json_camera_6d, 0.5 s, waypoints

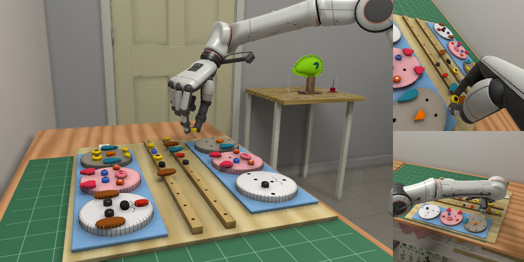R -13 -14 959, -8 97 22, -69 10 -72, 8, tips 22 45 177, 22 86 178, 10 63 92, -15 60 82, -31 59 74. Base. Camera 321, 1 -96 -26
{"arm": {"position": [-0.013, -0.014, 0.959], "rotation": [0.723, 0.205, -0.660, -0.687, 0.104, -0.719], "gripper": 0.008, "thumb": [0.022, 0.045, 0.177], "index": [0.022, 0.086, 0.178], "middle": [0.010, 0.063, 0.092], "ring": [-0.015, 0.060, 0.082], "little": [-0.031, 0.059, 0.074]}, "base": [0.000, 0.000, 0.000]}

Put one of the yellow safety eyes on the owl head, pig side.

{"arm": {"position": [0.012, -0.009, 0.948], "rotation": [0.925, 0.115, -0.363, -0.378, 0.168, -0.910], "gripper": 0.000, "thumb": [0.022, 0.052, 0.175], "index": [0.023, 0.078, 0.176], "middle": [0.010, 0.063, 0.092], "ring": [-0.015, 0.060, 0.082], "little": [-0.030, 0.059, 0.074]}, "base": [0.000, 0.000, 0.000]}
